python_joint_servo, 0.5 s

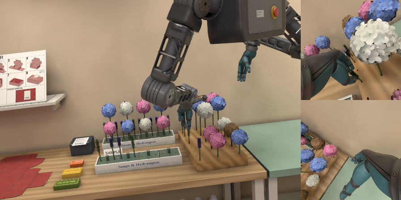R joints -37 20 39 136 49 -96 31, 250 -395 340, -25 49 -83, 77 -43 -48, 96, tips 15 -12 123, 21 106 124, 4 106 125, -13 107 122. L joints 16 25 -71 99 -2 -52 45, 358 -23 137, 0 0 -100, -84 55 0, 22, tips 15 -28 125, 24 -65 126, 6 -66 125, -10 -41 66. Torso joints 763. Base. Camera -635 1067 617, 74 -64 -21, -67 -74 -11
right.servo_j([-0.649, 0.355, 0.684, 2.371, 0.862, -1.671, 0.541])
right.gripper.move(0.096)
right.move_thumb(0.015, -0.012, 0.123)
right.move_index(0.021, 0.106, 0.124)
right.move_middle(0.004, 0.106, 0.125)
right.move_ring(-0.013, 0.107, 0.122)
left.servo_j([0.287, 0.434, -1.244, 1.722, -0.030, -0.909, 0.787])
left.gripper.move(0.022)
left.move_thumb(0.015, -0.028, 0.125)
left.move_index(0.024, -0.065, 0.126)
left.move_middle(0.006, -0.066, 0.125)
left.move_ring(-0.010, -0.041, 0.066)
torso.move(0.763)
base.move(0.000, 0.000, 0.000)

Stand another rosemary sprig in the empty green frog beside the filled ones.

left.gripper.move(0.009)
left.move_thumb(0.015, -0.031, 0.124)
left.move_index(0.024, -0.053, 0.126)
left.move_middle(0.006, -0.056, 0.125)
